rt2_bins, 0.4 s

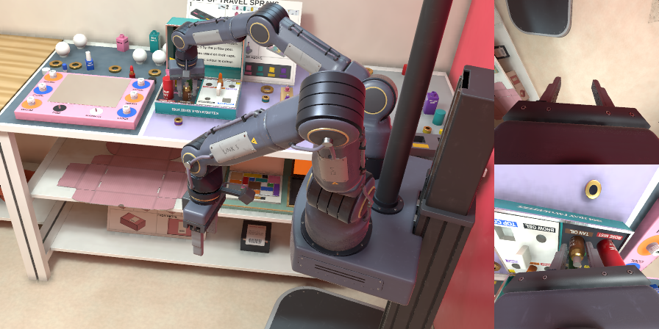R 676 -357 849, 10 -18 -98, 86 50 -1, 36. L 310 311 927, 0 0 -100, 0 100 0, 60. Base. Camera -24 1056 1749, 25 -75 -61, -94 -35 5

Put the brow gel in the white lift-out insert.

0 124 126 161 128 127 128 172 128 128 128 128 128 128 116 128 128 128
